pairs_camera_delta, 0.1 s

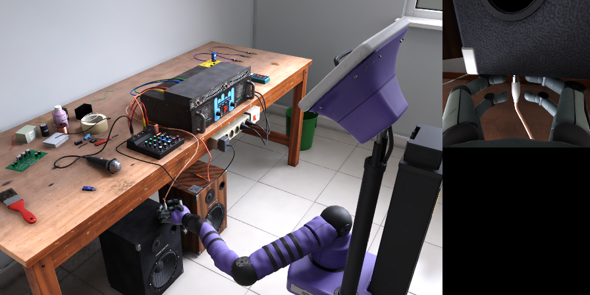R -258 267 1870, -73 -25 63, -67 40 -62, 27, tips 18 -21 131, 18 22 131, -18 21 131, -18 -22 131. Camera 1613, -1 -86 -51

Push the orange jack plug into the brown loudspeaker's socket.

position x=+11 y=+3 z=-10 rotation rx=-1.0 ry=+0.0 rz=+0.0 grip=-1 thumb thumb_x=+0 thumb_y=-1 thumb_z=+0 index index_x=+0 index_y=+0 index_z=+0 middle middle_x=+0 middle_y=+0 middle_z=+0 ring ring_x=+0 ring_y=+0 ring_z=+0
